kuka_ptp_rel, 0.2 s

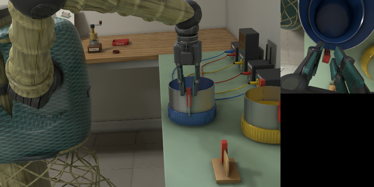R joints 153 46 39 123 -55 -71 -29, 576 -224 141, 1 3 -100, 99 -16 0, 26. Torso joints 450. Camera 516 -1275 537, -9 93 -36, 100 6 -8

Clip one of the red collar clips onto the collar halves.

PTP_REL {A1 0.11, A2 0.05, A3 0.05, A4 -0.02, A5 0.15, A6 -0.07, A7 -0.04}
GRIP(26.8)
